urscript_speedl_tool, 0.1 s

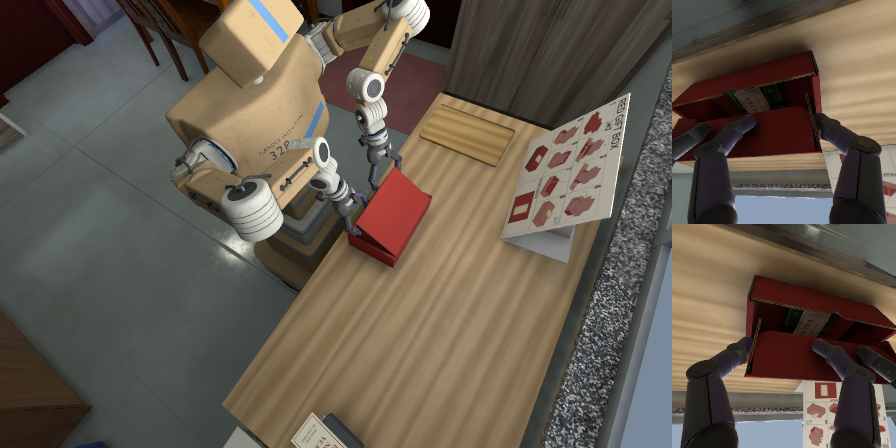R -5 839 443, 39 92 -7, 33 -7 94, 68, tips 0 -43 146, 0 41 146. L 80 840 571, 21 92 -32, 73 7 68, 67, tips 0 42 146, 0 -41 147. Base. Camera 962, -9 89 45, 100 10 0

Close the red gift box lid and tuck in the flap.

speedl(in_tool([0.049, -0.011, 0.029, -0.63, -0.30, -0.09]), a=5) # right
rq_move(147) # right
set_thumb([0.000, 0.000, 0.000]) # right
set_index([0.000, 0.000, 0.000]) # right
speedl(in_tool([0.043, 0.014, 0.025, 0.64, -0.34, 0.12]), a=5) # left
rq_move(151) # left
set_thumb([0.000, 0.000, 0.000]) # left
set_index([0.000, 0.000, 0.000]) # left
set_base([0.000, 0.000, 0.00])
